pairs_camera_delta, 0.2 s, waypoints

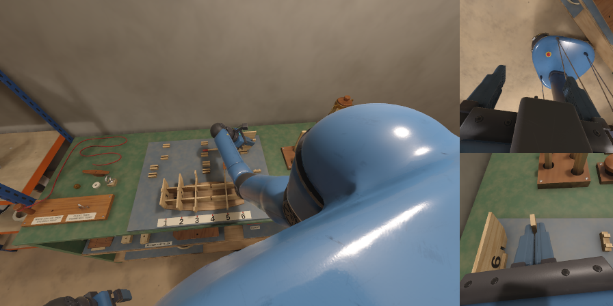R 116 -56 952, 76 21 61, 27 76 -59, 5. L -369 485 547, 0 60 80, 79 -49 37, 94. Base. Head -38 53. Camera 1713, 0 -60 -80

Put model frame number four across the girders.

R: position x=-33 y=+8 z=-7 rotation rx=-0.5 ry=-6.6 rz=-6.3 grip=-5 | L: position x=+0 y=+0 z=+0 | base forward=+0 left=+0 turn_left=+0.0
